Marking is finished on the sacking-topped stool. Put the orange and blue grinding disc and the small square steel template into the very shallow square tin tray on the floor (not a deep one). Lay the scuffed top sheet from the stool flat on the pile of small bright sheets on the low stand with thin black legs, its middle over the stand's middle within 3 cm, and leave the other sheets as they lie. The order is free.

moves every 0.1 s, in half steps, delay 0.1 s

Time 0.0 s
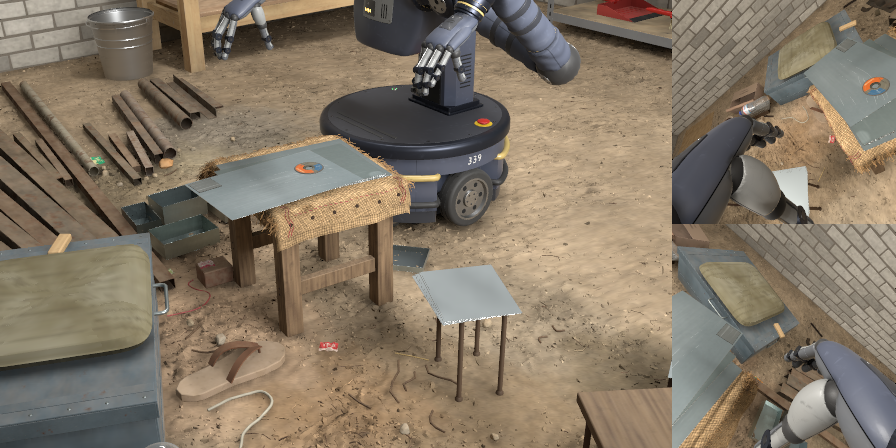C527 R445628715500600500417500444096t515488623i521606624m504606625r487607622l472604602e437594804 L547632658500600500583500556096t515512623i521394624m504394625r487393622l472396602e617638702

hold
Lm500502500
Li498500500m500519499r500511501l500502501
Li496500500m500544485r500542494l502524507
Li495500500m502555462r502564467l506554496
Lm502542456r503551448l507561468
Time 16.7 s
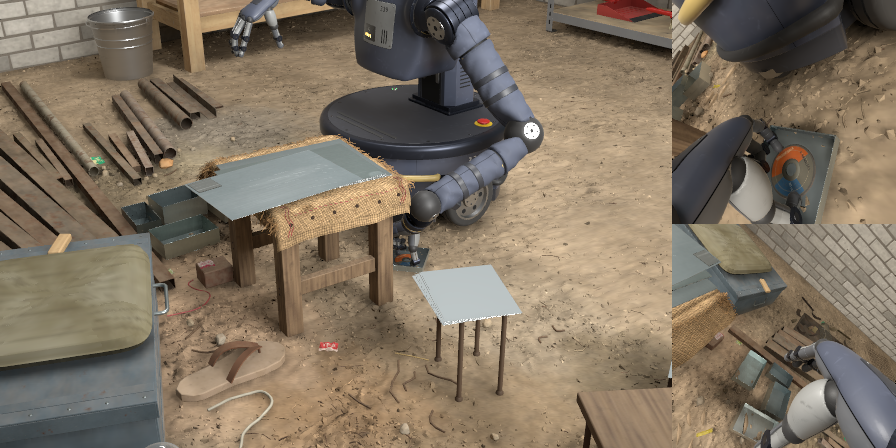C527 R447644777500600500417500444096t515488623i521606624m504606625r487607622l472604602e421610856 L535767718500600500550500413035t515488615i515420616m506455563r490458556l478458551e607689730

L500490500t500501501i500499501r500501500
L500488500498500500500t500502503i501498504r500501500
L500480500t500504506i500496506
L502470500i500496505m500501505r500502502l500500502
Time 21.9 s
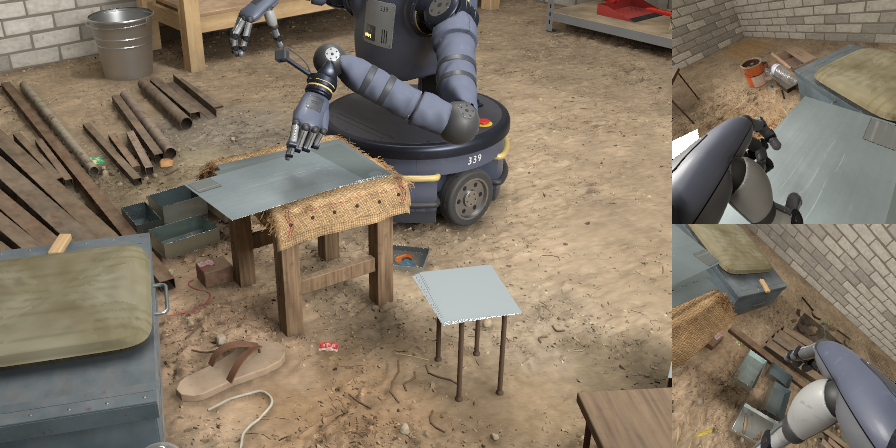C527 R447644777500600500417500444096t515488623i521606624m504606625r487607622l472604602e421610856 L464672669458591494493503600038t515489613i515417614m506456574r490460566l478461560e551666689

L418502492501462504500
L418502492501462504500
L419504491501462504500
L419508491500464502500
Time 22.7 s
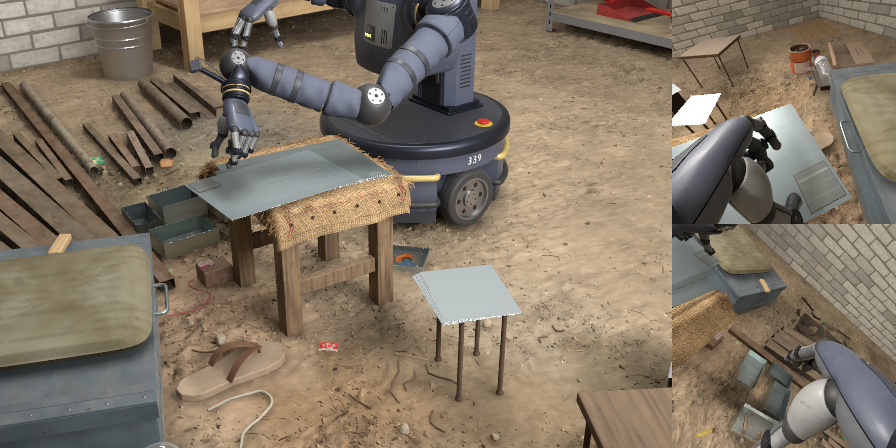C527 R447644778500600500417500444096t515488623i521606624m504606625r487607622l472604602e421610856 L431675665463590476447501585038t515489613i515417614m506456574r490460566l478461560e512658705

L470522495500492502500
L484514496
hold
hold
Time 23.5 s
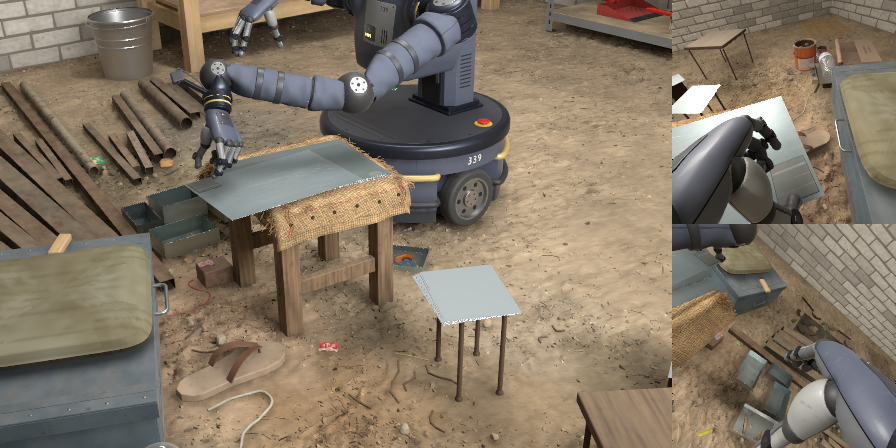C527 R447644777500600500417500444096t515488623i521606624m504606625r487607622l472604602e421610856 L424682664464589474442500581038t515489613i515417614m506456574r490460566l478461560e505655712

L500516500
L500514500
L500512500
L498510500
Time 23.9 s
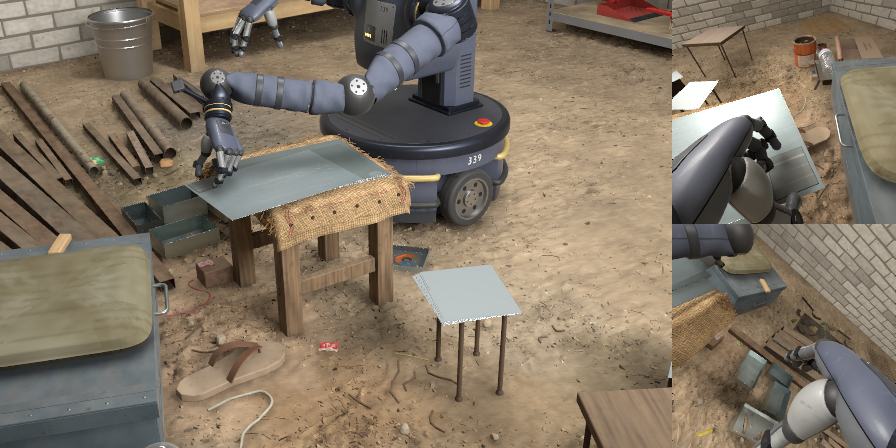C527 R447644777500600500417500444096t515488623i521606624m504606625r487607622l472604602e421610856 L424686664463589474442500581038t515489613i515417614m506456574r490460566l478461560e505656712

L498508499t500498497i500502497
L498508499t500496500i500504500m500500499r500500499l501500499
L498510499t500493499i501507499m500500497r500500497l501500498
L498510499t500488498i501512498l501500497
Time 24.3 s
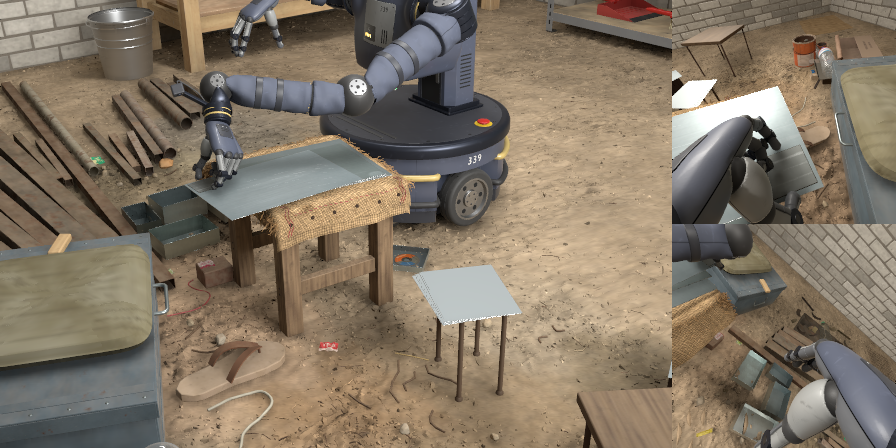C527 R447644778500600500417500444096t515488623i521606624m504606625r487607622l472604602e421610856 L423687664463589473442500581035t515487612i515419613m506456574r490460566l479461560e505656712

L498512499t501484496i502515496m500500497r500500497
L500510498m500500497r500500497l500500497
Lt501487497i501509498m500500497r500500497
Lt501484496i501511497m500500497r500500497l500500498
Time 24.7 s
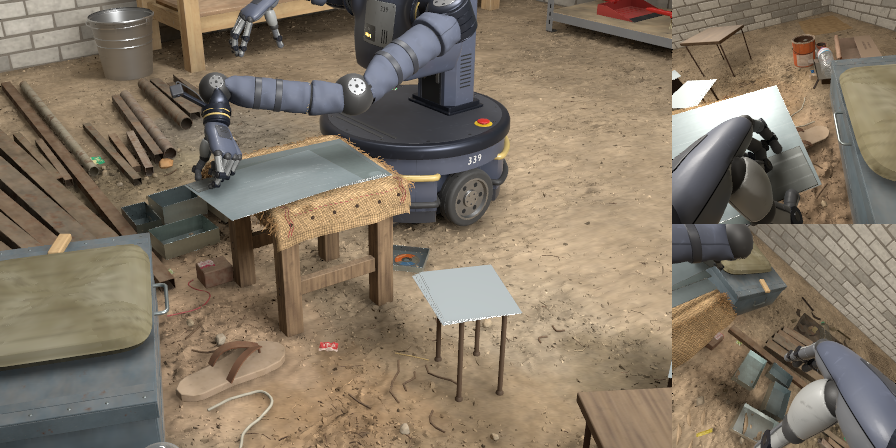C527 R447644778500600500417500444096t515488623i521606624m504606625r487607622l472604602e421610856 L423687664463589473442500581030t515486611i516424611m506456569r490460561l479460555e504656713

L500510498t501478494i502517495m500500497r500500497l501499498
Lt502477494i503518494m500500497l501499498
Lt502477493m500500497r500499498l500499498
Lm500500497r500499498l500500498
L501504498
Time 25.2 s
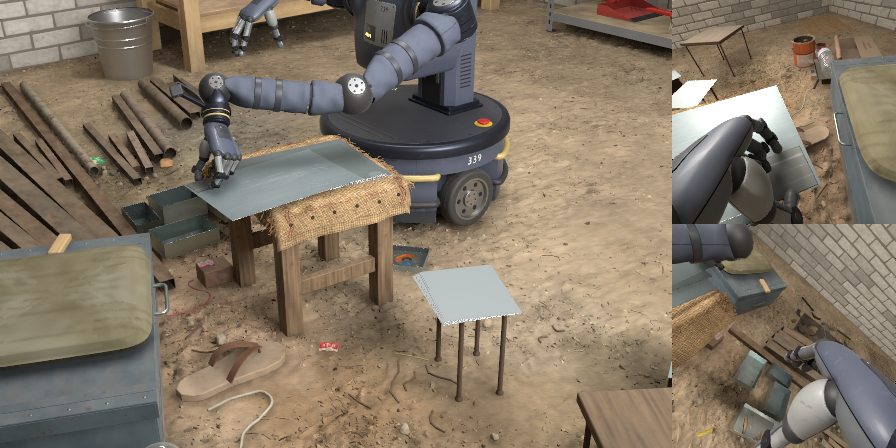C527 R447644778500600500417500444096t515488623i521606624m504606625r487607622l472604602e421610856 L423687664463589473442501581030t516486611i517424611m506456565r490460558l479459553e504655713

L501498498m500499498r500499499l500499498
L500488498
L500478498500502500500
L500470500i502519492r499499499
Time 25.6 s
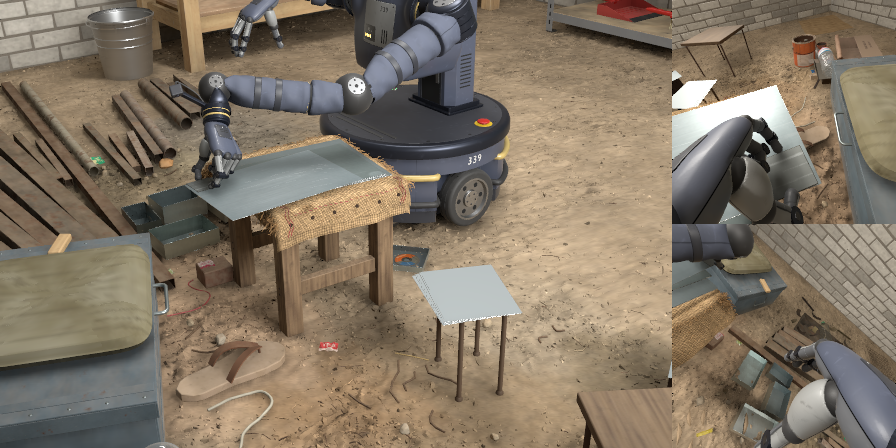C527 R447644777500600500417500444096t515488623i521606624m504606625r487607622l472604602e421610856 L423686664464589474442500581030t516484611i517423612m506455563r490459557l478458551e504655712

L500470500
L500482500
L500494500
hold
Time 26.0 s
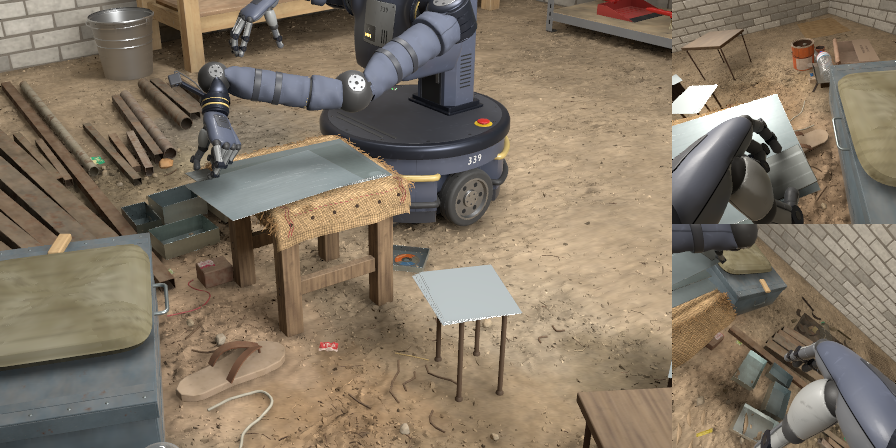C527 R447644777500600500417500444096t515488623i521606624m504606625r487607622l472604602e421610856 L423681664463589474442500582030t516484611i515423612m506455563r490458556l478458551e504653712

hold
L521486501t500479494r500499499
L544474501
L568468500500504500500
L587468501500512500500e582536442
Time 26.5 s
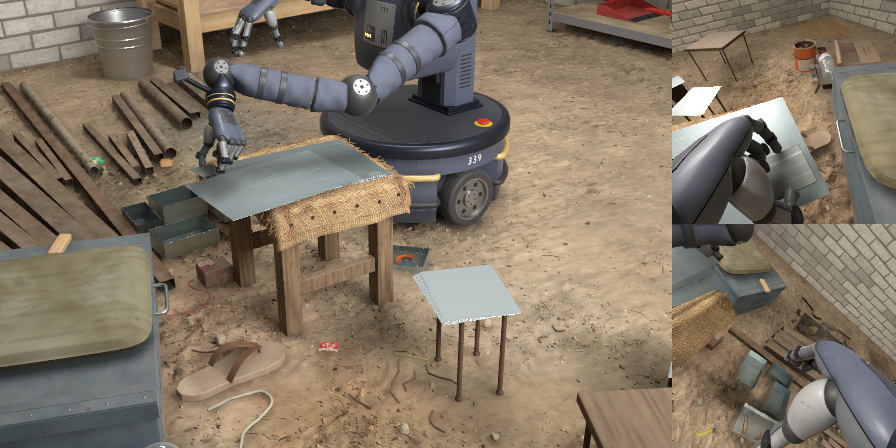C527 R447644777500600500417500444096t515488623i521606624m504606625r487607622l472604602e421610856 L429677664463589474443500582030t516484611i515423612m506455563r490457556l478458551e511658706

L603476501500520500500e606538436
L610486501502528500500
L612492501501532498500
L614490501500532498500
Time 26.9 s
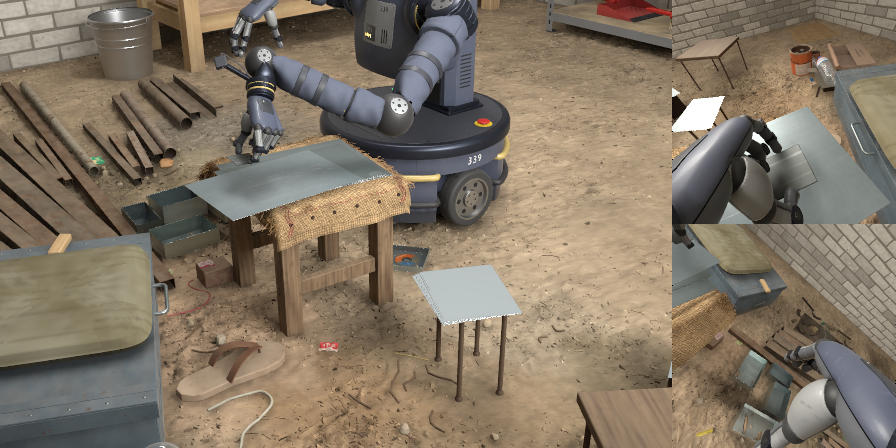C527 R447644777500600500417500444096t515488623i521606624m504606625r487607622l472604602e421610856 L451673665459589481457500590030t516484611i515423612m506455563r490457556l478458551e536666694

L614490501500532500500i504520491
L611490499500532500500e643496470
L612490501502532500500e651480477
L610490501501532498500e655466486
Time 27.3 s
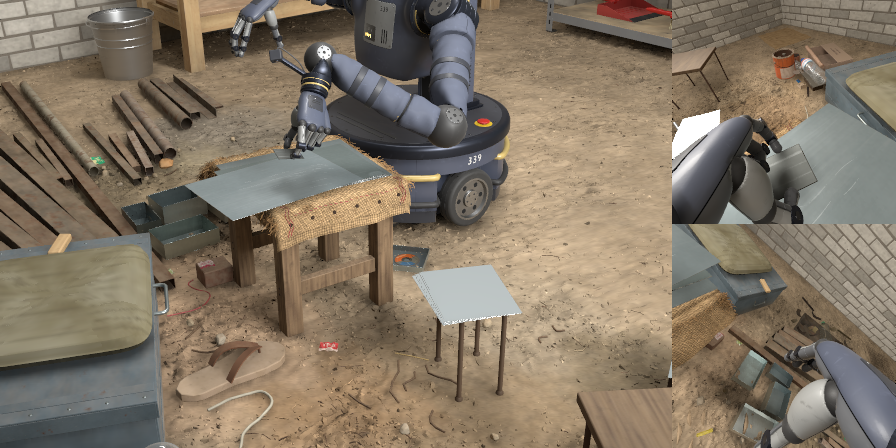C527 R447644777500600500417500444096t515488623i521606624m504606625r487607622l472604602e421610856 L475671665455589490480501598030t516484611i516423612m506455563r490457556l478458551e567666688

L601490501500530498500
L593492500500526500500
L578492499502522500500e634402508
L556492502502518500500
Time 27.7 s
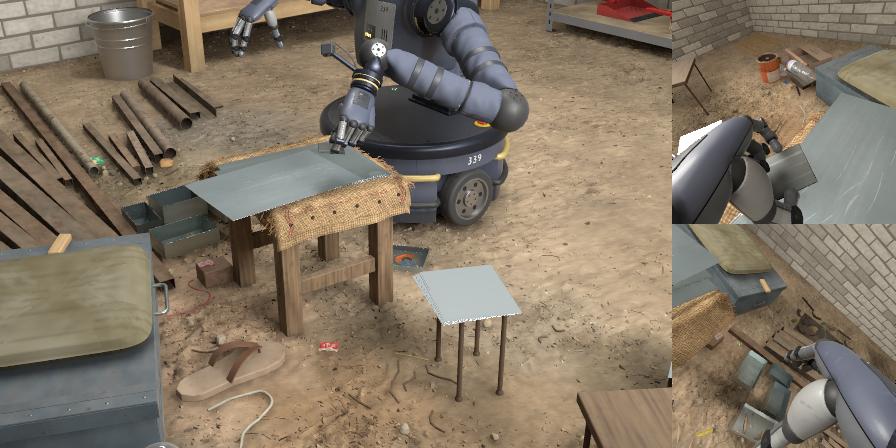C527 R447644777500600500417500444096t515488623i521606624m504606625r487607622l472604602e421610856 L497669666455589500501501600030t516484611i516423612m506455563r490457556l478458551e599651689

L540494504500514500500e564444517
L533498502500512500500e544506526
L537496499500512500500e527546534
L541496498500510500500e520568540
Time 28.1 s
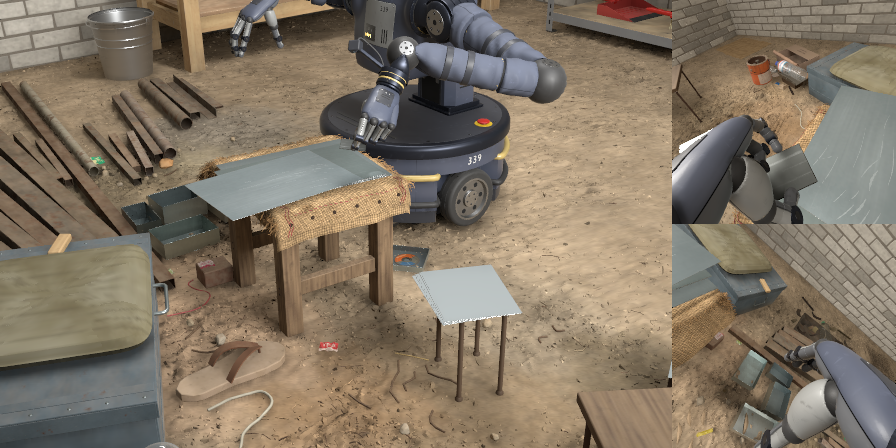C527 R447644778500600500417500444096t515488623i521606624m504606625r487607622l472604602e421610856 L505668667455589505512501599030t516484611i516423612m506455563r490457556l478458551e609649694

L562494499500516498500e524596562
L589494501500526498500
L606498504500532500500
L607504508500536500500
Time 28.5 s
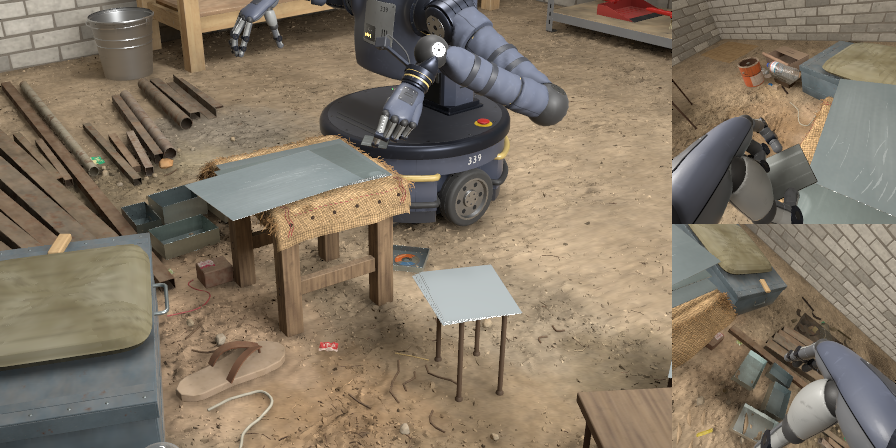C527 R447644777500600500417500444096t515488623i521606624m504606625r487607622l472604602e421610856 L521667667456589512527501596030t516484611i516423612m506455563r490457556l478458551e616668711

L598514513500538498500
L587524519501538498500t500479495
L573540529502534500500
L561556538500530500500
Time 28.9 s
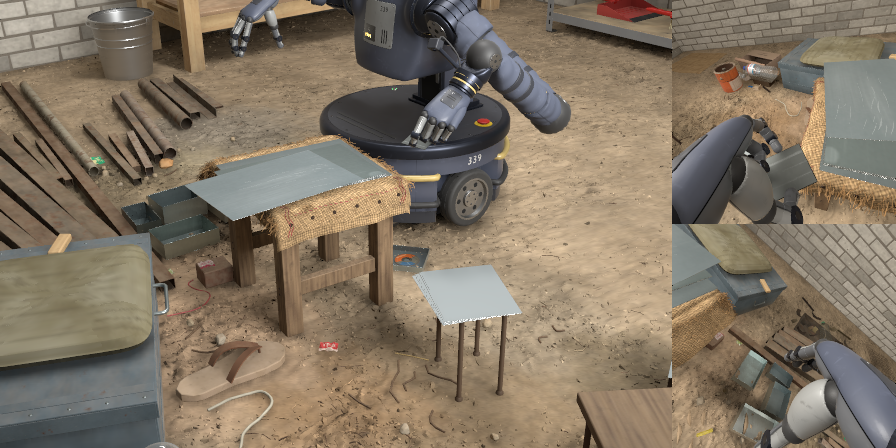C527 R447644777500600500417500444096t515488623i521606624m504606625r487607622l472604602e421610856 L542671671461589523552501585030t515485611i517423612m506455563r490457556l478458551e621676728

L545574547500524500500
L528586553500520500500
L512590555500518498500
L497592554501516498500
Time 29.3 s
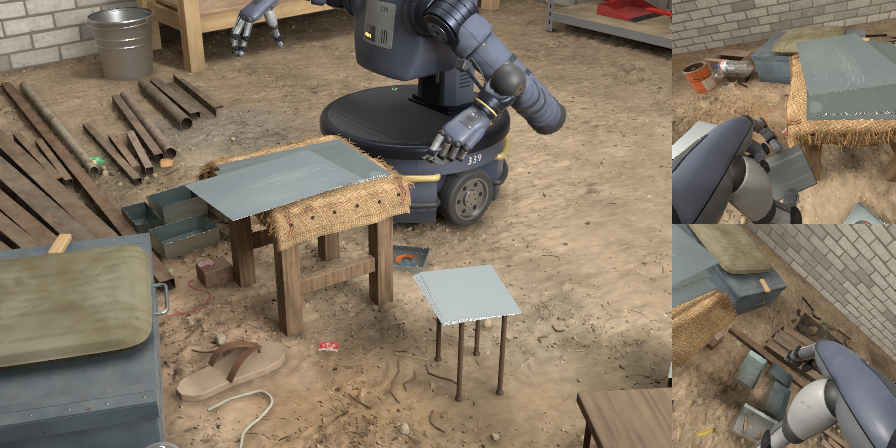C527 R447644777500600500417500444096t515488623i521606624m504606625r487607622l472604602e421610856 L551687682465589529566501575031t515485611i517424611m506455563r490457556l478458551e622683746

L489594554502512500500
L487594555500512500500
L485592555500512500500
L484592553500512500500
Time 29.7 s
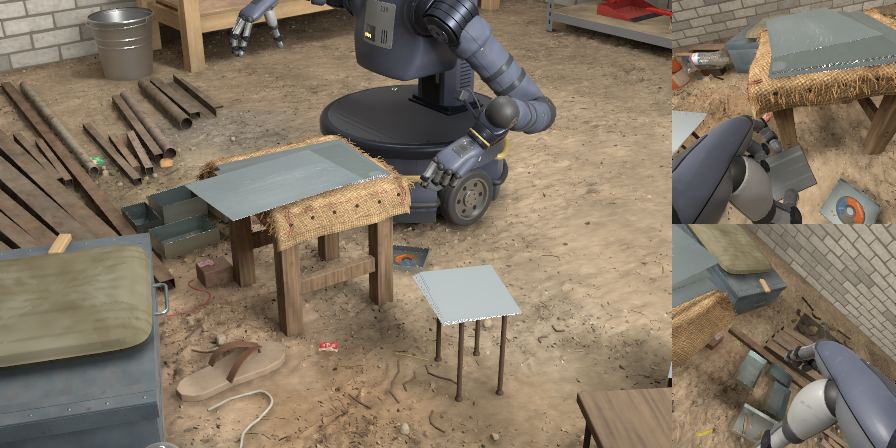C527 R447644777500600500417500444096t515488623i521606624m504606625r487607622l472604602e421610856 L549708694469589533573500568031t515485611i517424611m506455563r490457556l478458551e619687762

L484592553500512500500
L485592555500512500500e506490540
L483594554500514500500e515484525
L482594552500514500500e510488514
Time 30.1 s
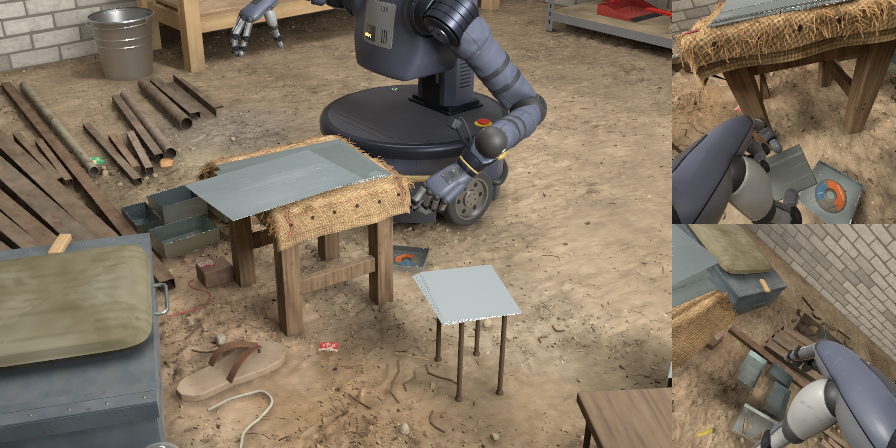C527 R447644777500600500417500444096t515488623i521606624m504606625r487607622l472604602e421610856 L545729706472589536580500561031t515485611i517424611m506455563r490457556l478458551e619686771

L476592545500508500500e507494502
L472588536e492508502
L469576526498502500500e488512495
L472562519e493510487
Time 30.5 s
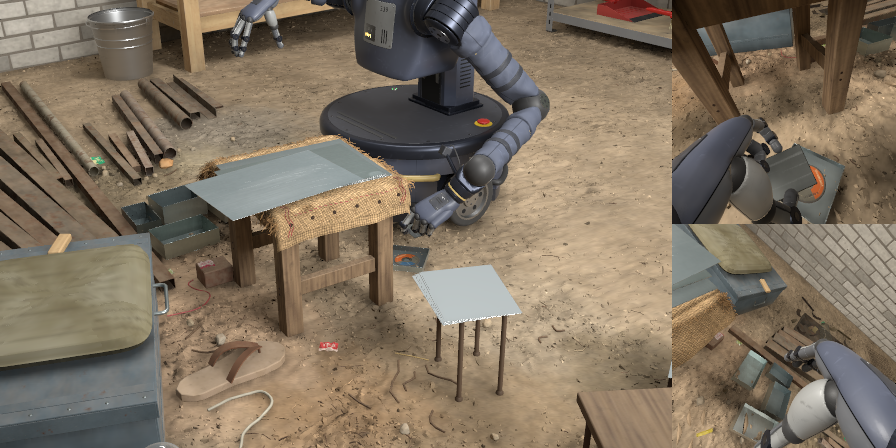C527 R447644777500600500417500444096t515488623i521606624m504606625r487607622l472604602e421610856 L540749716474589538583500556031t515485611i517424611m506455563r490457556l478458551e618687770

L478548512e489510490
L484534508
L491518504
hold
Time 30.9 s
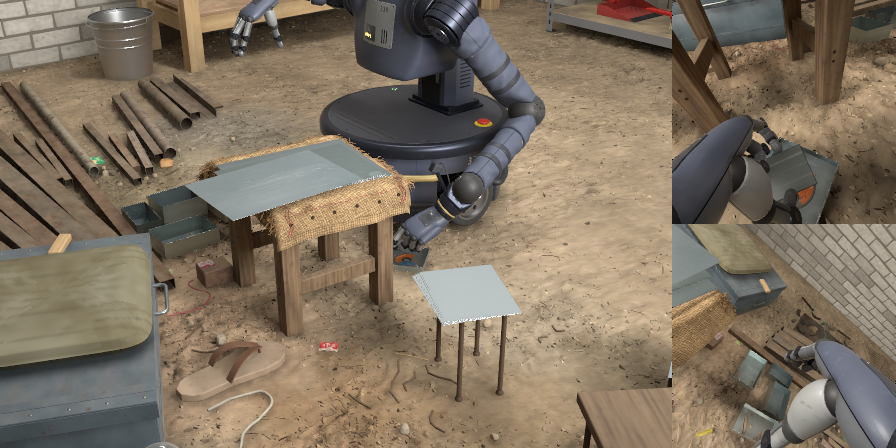C527 R447644777500600500417500444096t515488623i521606624m504606625r487607622l472604602e421610856 L535758718474589537583501555031t515485611i517424611m506455563r490457556l478458551e616689769

hold
L502514500
L502528500t502478494
L502530501
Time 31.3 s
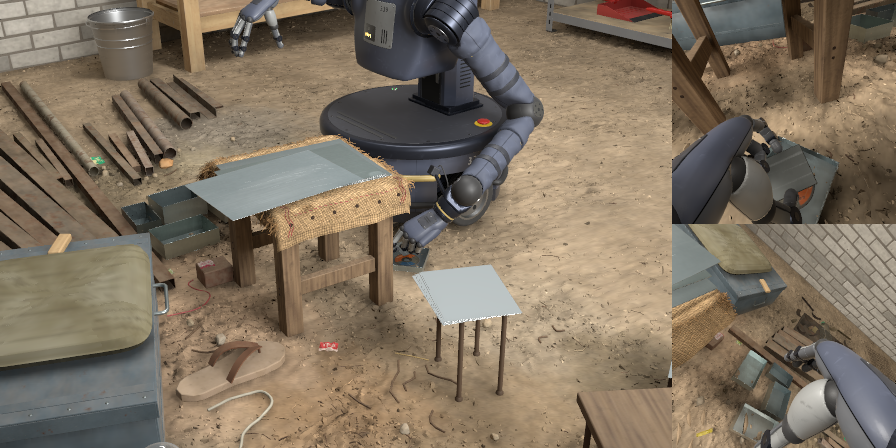C527 R447644777500600500417500444096t515488623i521606624m504606625r487607622l472604602e421610856 L535761718474589537583501556031t515485611i517424611m506455563r490457556l478458551e615690769

L500524500
L500520500
L500516500
L500510500
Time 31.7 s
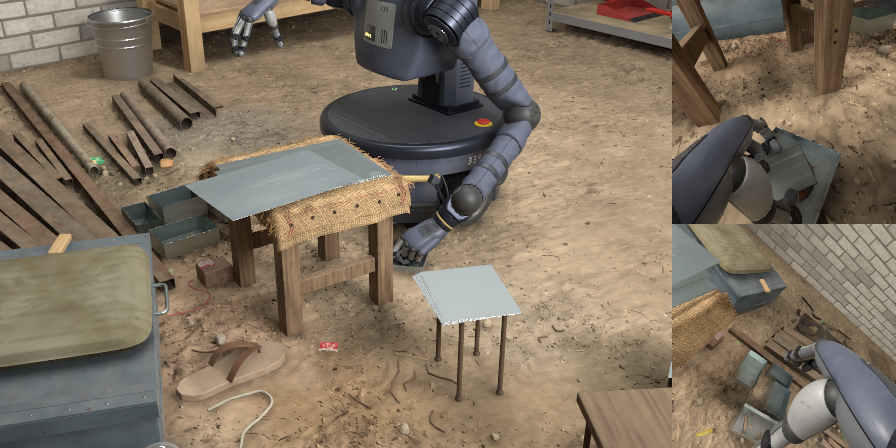C527 R447644777500600500417500444096t515488623i521606624m504606625r487607622l472604602e421610856 L535766718474589537583501556031t515485611i517424611m506455563r490457556l478458551e613691768

hold
hold
Lt502483496i502515494
Lt500494499i500505498
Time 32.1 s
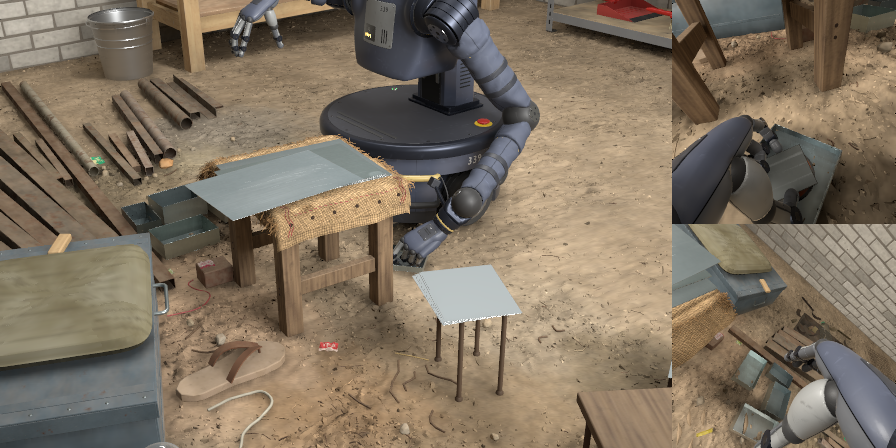C527 R447644777500600500417500444096t515488623i521606624m504606625r487607622l472604602e421610856 L535767718474589537583501556031t515485611i517424611m506455563r490457556l478458551e613691768

Lt500501501i500499501
L502498500t499502503i500498504
L501494498t499504506i500497507
L503492497t498503505
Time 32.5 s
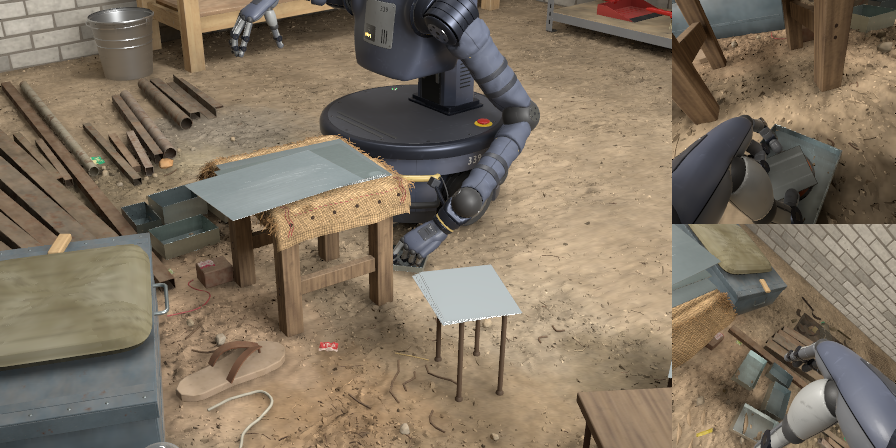C527 R447644777500600500417500444096t515488623i521606624m504606625r487607622l472604602e421610856 L535766718474589537583501556032t515486613i516422614m506455563r490457556l478458551e613691768

L503490497
L502482500t497501501
L501472498t501502500i500498500m500501503r500501502l500501501
L504460493i499497500m500501507r500502506l500502505
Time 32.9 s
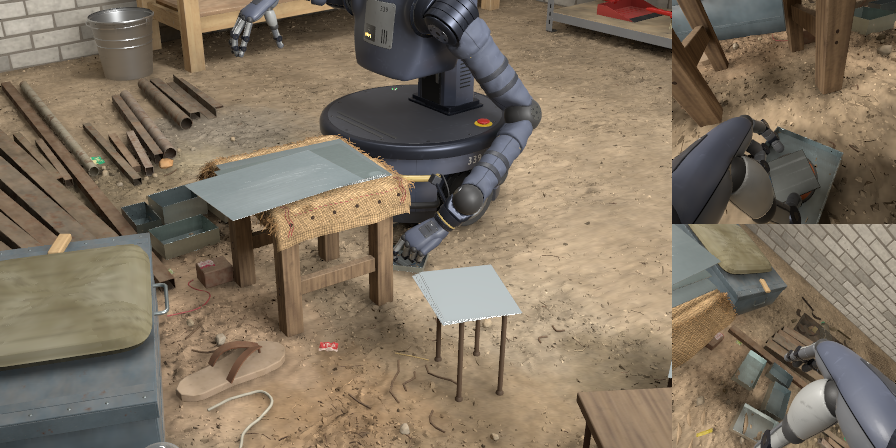C527 R447644777500600500417500444096t515488623i521606624m504606625r487607622l472604602e421610856 L536763718474589537583501555035t513488617i516421618m506455563r490457556l478458551e615690768

L509448487t502502499i499496499m500502507r500501504l500501504
L514430482t501502499m500500506r500501503l501502504
L515414476i500498500m500500505r500501505l501501504
L517404471t500501500i500498500l501501504e529474483
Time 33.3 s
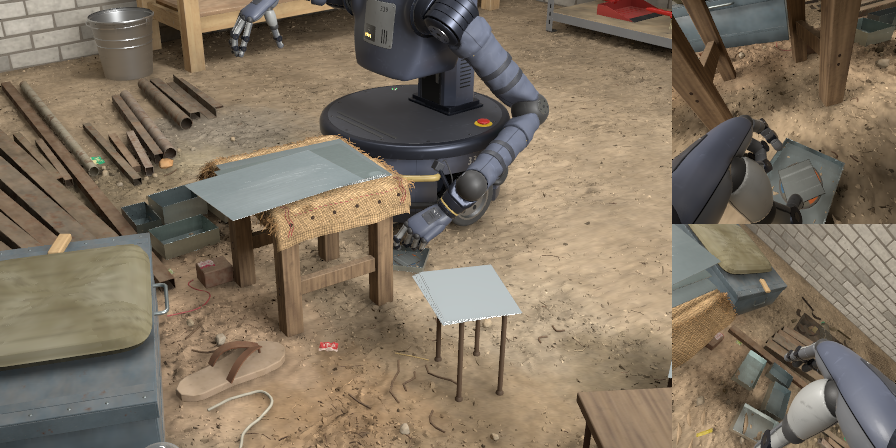C527 R447644777500600500417500444096t515488623i521606624m504606625r487607622l472604602e421610856 L538750714474589537583501556039t515491617i515417617m506457571r490459561l478461555e621685766

L517402467r500500504
L516400465m500500501
L518400465r500500501l500500501
L518400465
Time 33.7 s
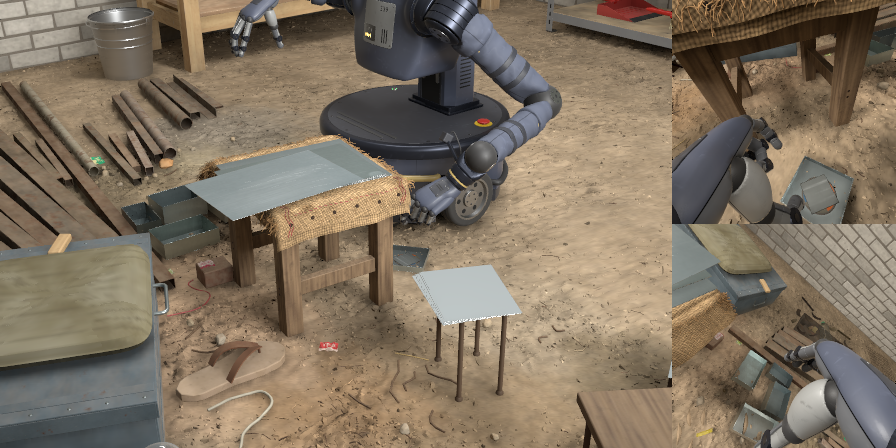C527 R447644777500600500417500444096t515488623i521606624m504606625r487607622l472604602e421610856 L542728707474589537583501556040t515491617i515415617m506457574r490460565l479461559e627679760

L516400465
L516400465
L516400465
L512400464
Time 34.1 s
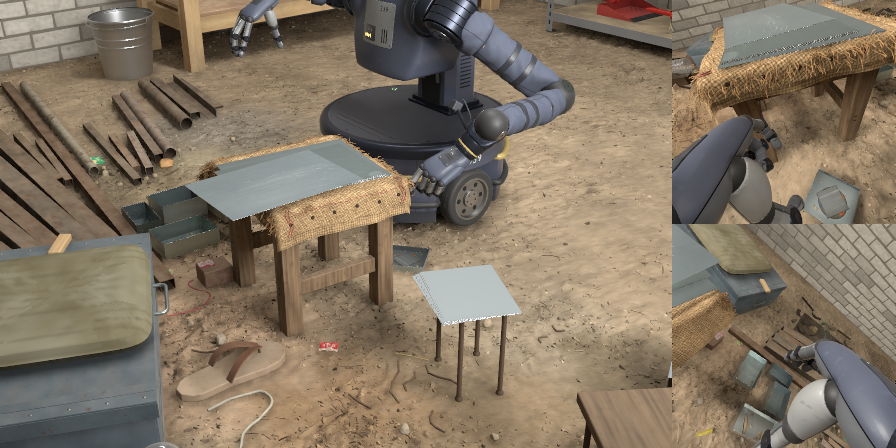C527 R447644777500600500417500444096t515488623i521606624m504606625r487607622l472604602e421610856 L546706699474589537583501556040t515491617i515415617m506457574r490460566l478461560e632672751

L506408466e501484446
L500444477e485512467
L500482492e469540491
Le460552506
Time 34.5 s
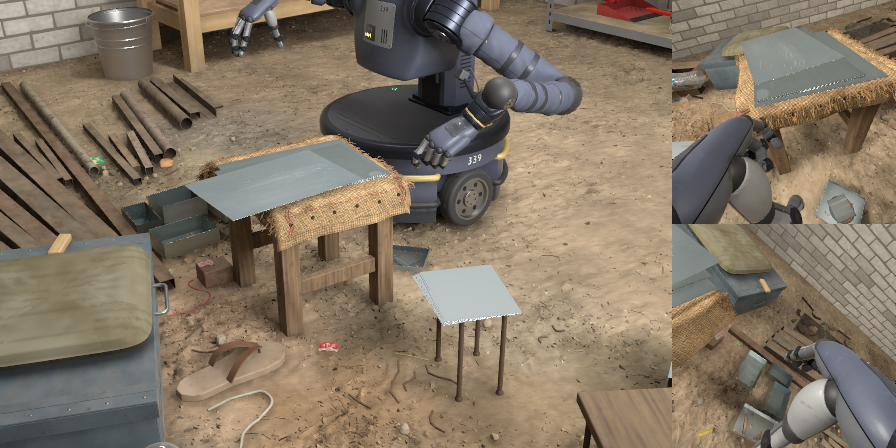C527 R447644778500600500417500444096t515488623i521606624m504606625r487607622l472604602e421610856 L547690694474589537583501556040t515491617i515415617m506457574r490460566l478461560e629674744

Le458550506
L497494497t500502503i499497506e460542496
L487460481t500509507i499488508e473514457
L473426466500498500500t497517506i500485506e485484417
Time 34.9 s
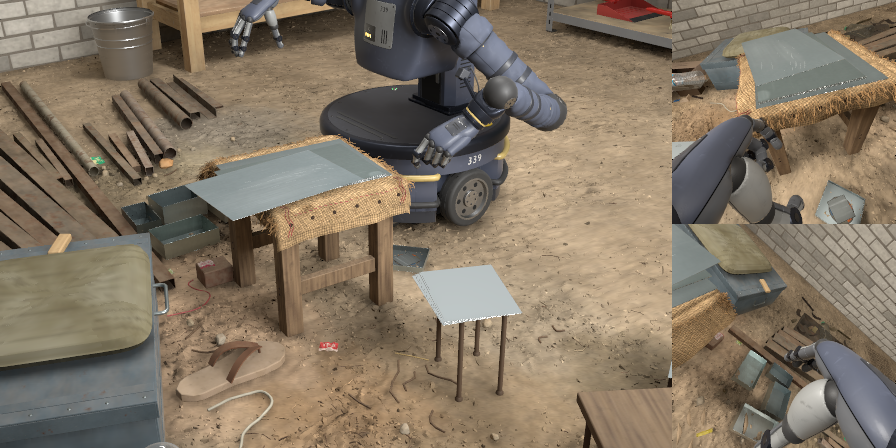C527 R447644777500600500417500444096t515488623i521606624m504606625r487607622l472604602e421610856 L547689693474589537583501556043t515493618i515412621m506457574r490460566l478461560e622682741

L453418460498490500500t500516503i501489501
L433430463497482503500t502511500i501492499
L418448467493478506500t502506500
L408466469494476508500
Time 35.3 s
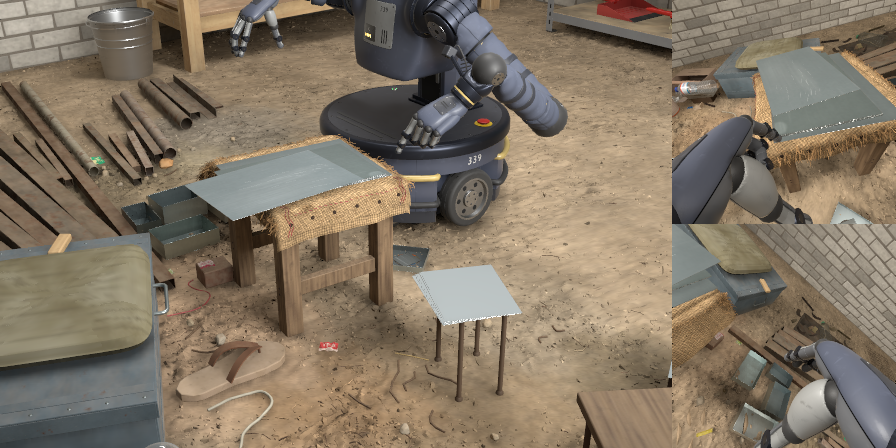C527 R447644777500600500417500444096t515488623i521606624m504606625r487607622l472604602e421610856 L535673684470590533578503563069t515510623i515396624m506457574r490460566l478461560e618676722

L401482475494476508500
L396492481494476508500
L394498481494478508500
L394502481495478505500
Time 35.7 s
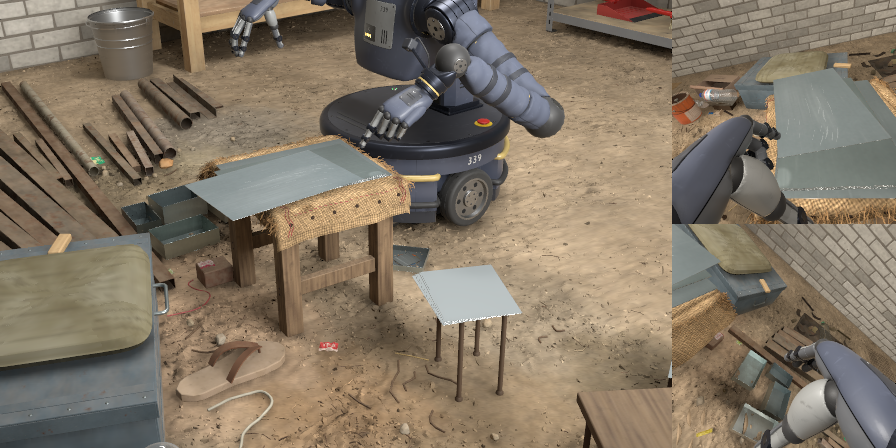C527 R447644777500600500417500444096t515488623i521606624m504606625r487607622l472604602e421610856 L512669679461589523565509575072t515512623i515395624m506457574r490460566l478461560e611670707

L395504483495478505500e438474435
L395504483494480508500e420492446
L394504481494480508500e403514458
L394504481494478508500e386532475
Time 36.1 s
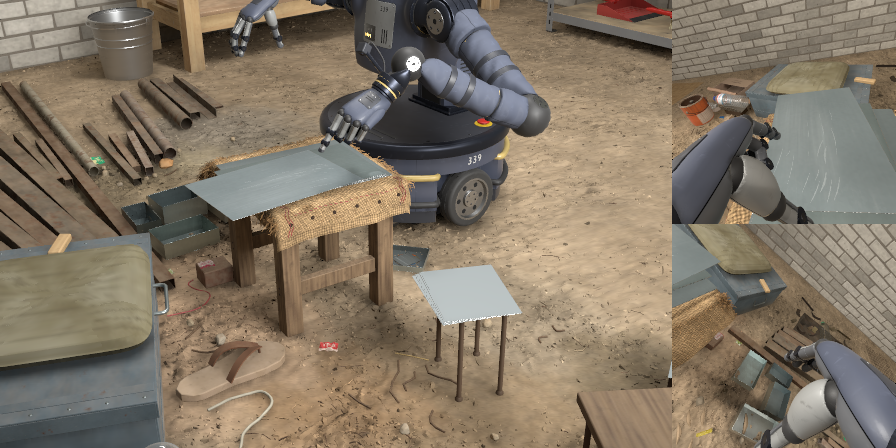C527 R447644777500600500417500444096t515488623i521606624m504606625r487607622l472604602e421610856 L490670674455588513553514584072t515512623i515395624m506457574r490460566l478461560e594667695

L393502483496478507500
L391504486495480505500
L391504486493480506500
L391504486493480506500
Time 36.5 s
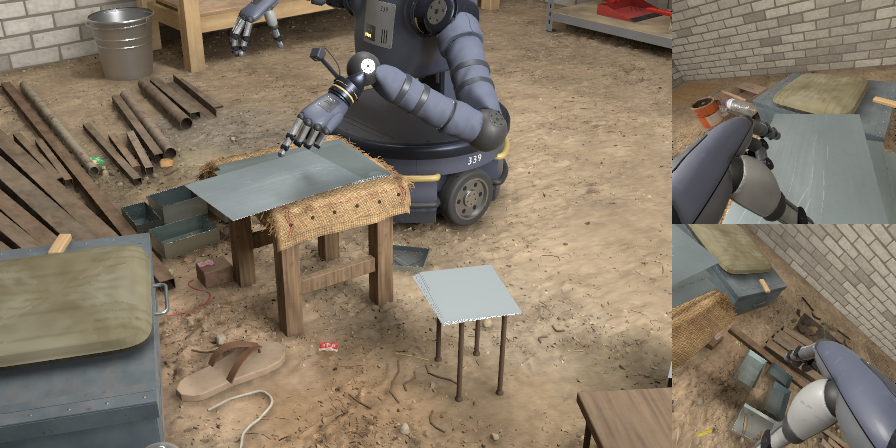C527 R447644777500600500417500444096t515488623i521606624m504606625r487607622l472604602e421610856 L467670669450587503538519591072t515512623i515395624m506457574r490460566l478461560e567674694

L389504486495480505500
L389504486495480505500
L391504486493480506500
L393504485493480506500
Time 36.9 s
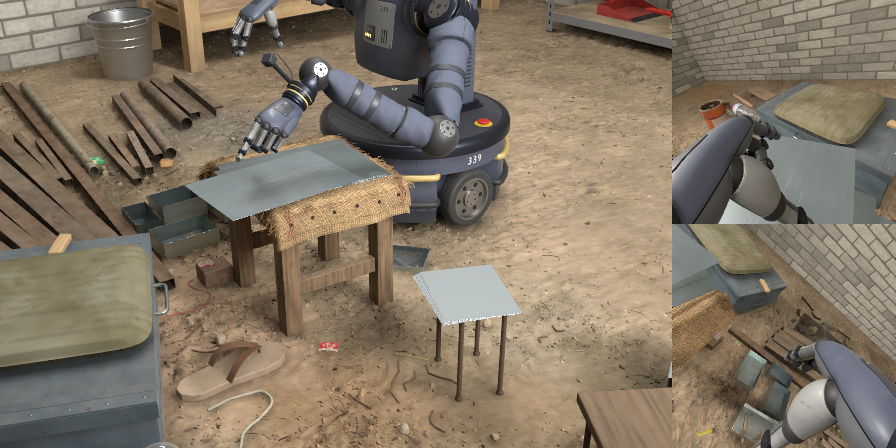C527 R447644777500600500417500444096t515488623i521606624m504606625r487607622l472604602e421610856 L443670665447584492523524594072t515512623i515395624m506457574r490460566l478461560e542675698

L396508489495484503500e402478529
L403512489497488503500e414470526
L417514490
L432516492
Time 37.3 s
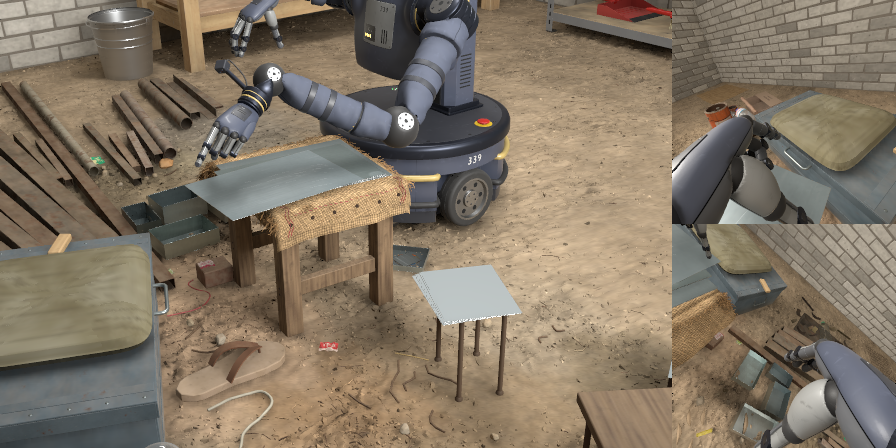C527 R447644777500600500417500444096t515488623i521606624m504606625r487607622l472604602e421610856 L422672661446583483511527596072t515512623i515395624m506457574r490460566l478461560e523669704

L450514496
L465510500
L482506500
hold
